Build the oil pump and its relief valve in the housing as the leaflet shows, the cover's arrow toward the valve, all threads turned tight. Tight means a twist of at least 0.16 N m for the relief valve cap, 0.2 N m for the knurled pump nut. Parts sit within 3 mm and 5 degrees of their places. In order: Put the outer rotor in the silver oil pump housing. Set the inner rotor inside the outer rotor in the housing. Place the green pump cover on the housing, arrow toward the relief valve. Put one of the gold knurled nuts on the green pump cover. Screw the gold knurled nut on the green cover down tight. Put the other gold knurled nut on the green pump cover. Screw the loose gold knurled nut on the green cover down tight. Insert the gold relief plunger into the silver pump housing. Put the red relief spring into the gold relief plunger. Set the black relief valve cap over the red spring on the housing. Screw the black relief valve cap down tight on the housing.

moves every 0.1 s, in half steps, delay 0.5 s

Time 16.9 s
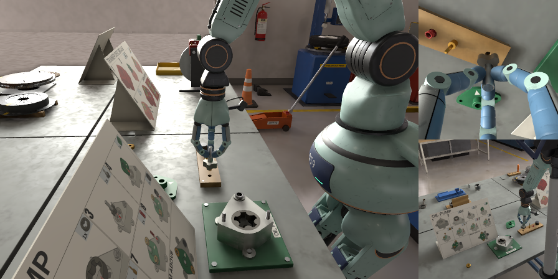C527 R500587413500600500499500400008t500488645i511506645m490506645e546450418

R537490389499442498500
R535496390497442500500
R533504394497440500500
R529512405499442498500
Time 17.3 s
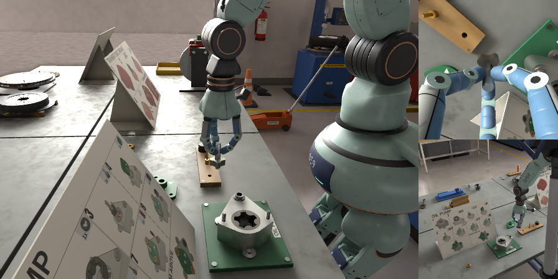C527 R505578395500600501538501407008t500488645i511506645m490506645e554445411

R520522438499456498500
R512528467499472498500
R504520489497486500500
R500506497
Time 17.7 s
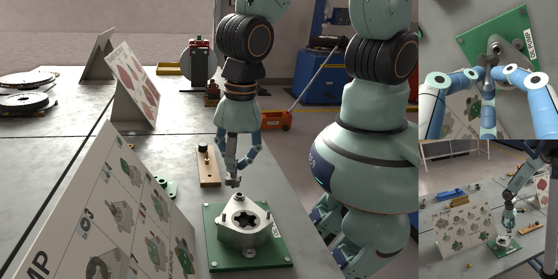C527 R513576371500600501574501433008t500488645i511506645m490506645e557446401

hold
hold
hold
R501510504492500499500
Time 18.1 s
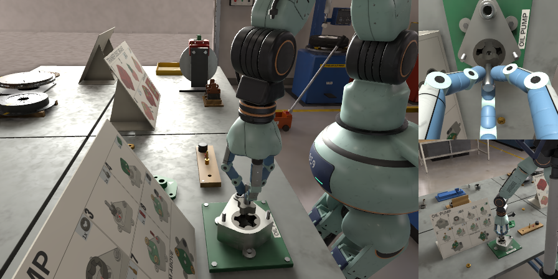C527 R517581360500600501590500457008t500488645i511506645m490506645e554449395

R501520507484498500500
R501522507484498500500
R499518506487498500500
R500514503
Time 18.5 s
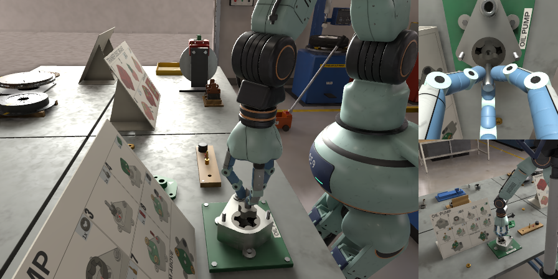C527 R517582359500600500591500458008t500488645i511506645m490506645e554449395

R500508503497500500500
R501502504i483492490m517489489
R501500507
R499498506503500500500
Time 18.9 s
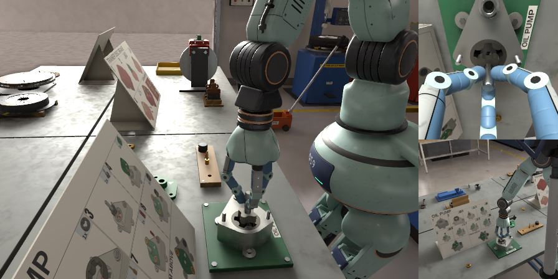C527 R517586360501599489591495459008t500488645i511506645m490506645e552450397

R500498503506500501500
R502500496514500502500
R501500489521500501500
R500500487522500503500
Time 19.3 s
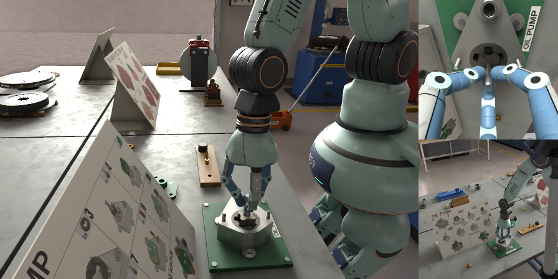C527 R517587361501599488591494459008t500488645i510506645m489506645e551451397

R501502492520500502500
hold
R499500498500500500500
R500502500492500499500
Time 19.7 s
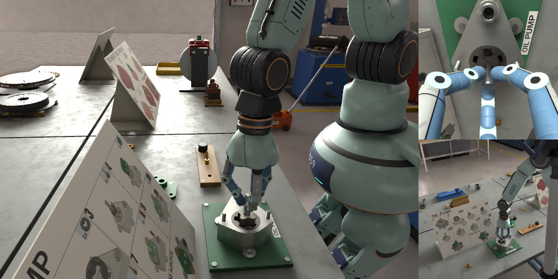C527 R517587361500600496591498459008t500488645i510506645m489506645e551451396

R501502502489500499500
hold
hold
Ri484491489m518491488
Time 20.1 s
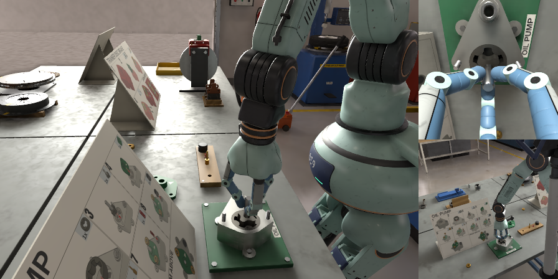C527 R517588360499600506591503459008t500488645i510506645m489506645e551453391

hold
hold
R500502500
R500508500
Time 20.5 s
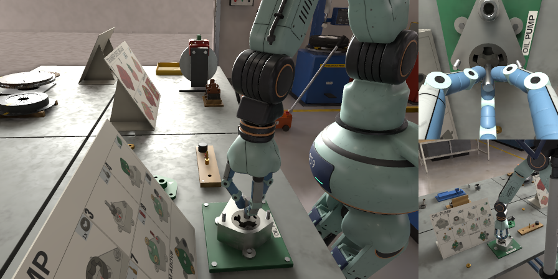C527 R517588360500600501591501459008t500488645i510506645m489506645e551452392

R500510500
R500508500
R500508500
R500508500t500510495i487493492m514493492
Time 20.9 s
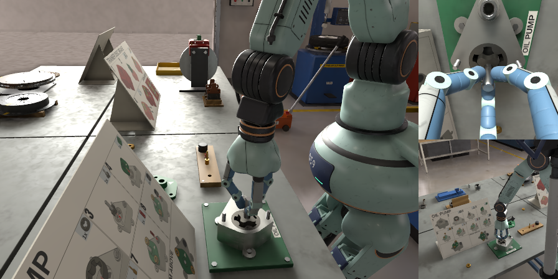C527 R518588360500600501591501459008t500488645i510506645m490506645e551453392

Rt500503499i496497498m505497498
R500500500t500499500i501500500m499500500
R500502500t500497500i502502500m497501500
Rt500495500i504503500m496502500
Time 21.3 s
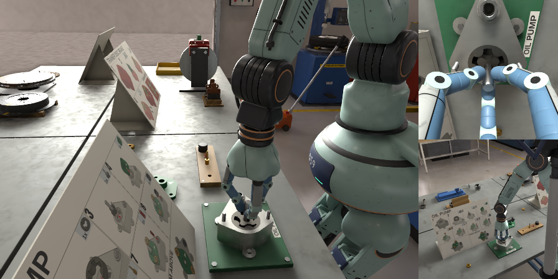C527 R517590360500600501591501459008t500488645i510506645m490506645e550453392

Rt500493500i506504501m494504500
hold
Rm497502501
Rt500499501
hold
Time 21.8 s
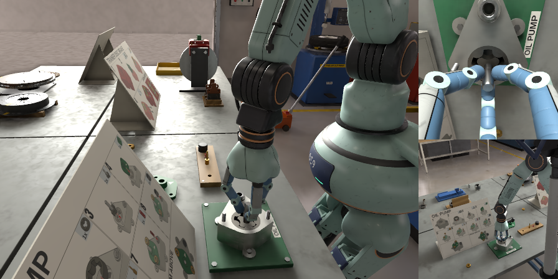C527 R517591360500600501591501459013t500485646i513507645m487507646e549454391

hold
hold
R500476500
R498454501
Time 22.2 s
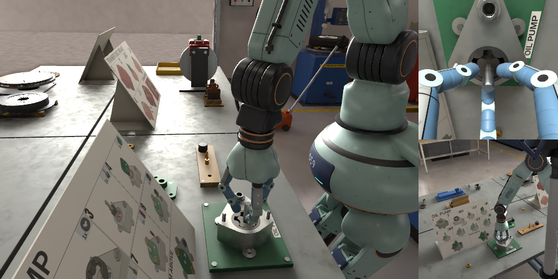C527 R517591360500600501591501459026t500479647i518511646m482510647e549454391

R491452507498506501500
R479464519500512500500t500494500i506503501m495503500
R456478540500518500500t500489500i510505501m490506500
R431492560500522500500
R416502574500526500500
R414512579500526500500
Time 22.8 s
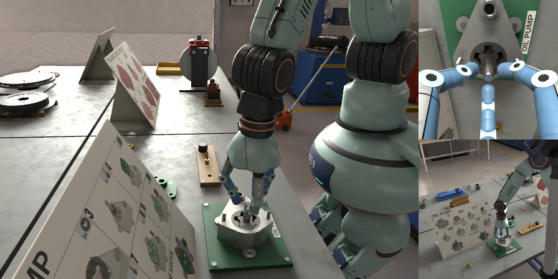C527 R517584361499600500590501457026t500479647i518511646m482510647e553450395

R413518580500524500500
R411522578501524502500
R414528579503524500500
R416534577503524500500
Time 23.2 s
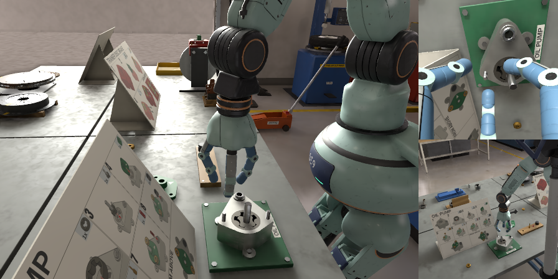C527 R503581373500600500582500443047t500468647i527515647m473516647e549451401

R419542572501524502500
R429548564500524503500
R454548542501518502500
R478544520501512502500
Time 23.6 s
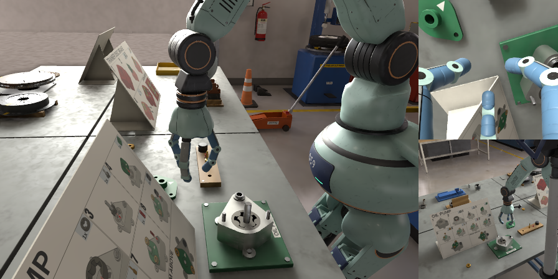C527 R484586390501600500570499429049t500468647i528516647m472516647e538458408

R492528506
R498508501501502502500
R500500500
hold
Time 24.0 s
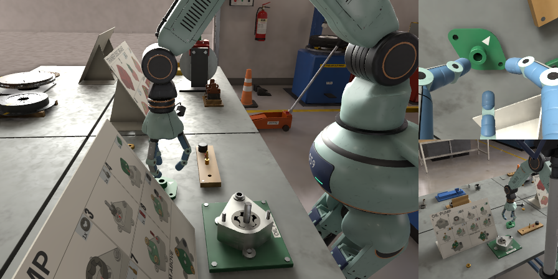C527 R469596403501600500557499418049t500468647i528516647m472516647e526468413

R499504498
R499514498
R499528498498500501500t500507500i494497500m505497500
R500532500t500513500i489494500m510494500
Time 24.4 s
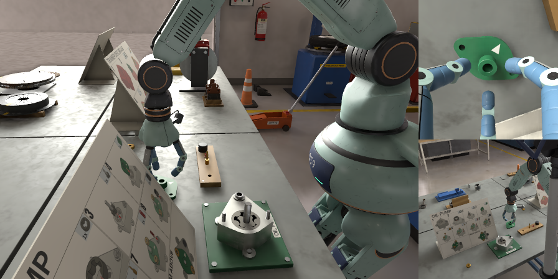C527 R468599404500600500555500416049t500468647i528516647m472516647e524471413

R500528500t500513500i489494500m510494500
R500518500t500506500i494497500m509495500
Rt500501499i495497499
Rt500504498i495497497m503498498
